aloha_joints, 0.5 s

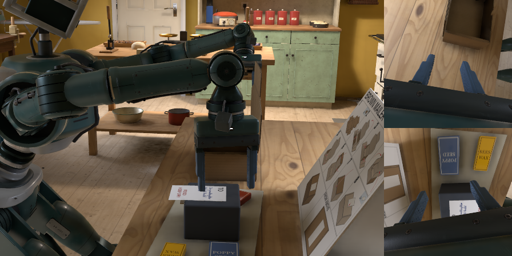R joints 124 56 -119 61 -77 98 -98, 510 -503 145, 3 -6 -100, -99 -16 -2, 80. L joints 98 38 -77 53 122 -95 -68, 585 222 170, 0 -64 -77, -100 0 0, 50. Torso joints 248. Base. Camera 478 -1391 500, -3 96 -27, 100 4 1
[1.705, 0.665, -1.349, 0.916, 2.136, -1.657, -1.190, 0.45, 2.170, 0.985, -2.082, 1.064, -1.352, 1.703, -1.717, 0.73, 0.248, 0.000, 0.000, 0.000]

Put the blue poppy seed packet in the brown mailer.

[1.705, 0.664, -1.350, 0.916, 2.135, -1.657, -1.189, 0.45, 2.090, 0.982, -2.072, 0.845, -1.313, 1.703, -1.740, 0.73, 0.248, 0.000, 0.000, 0.000]
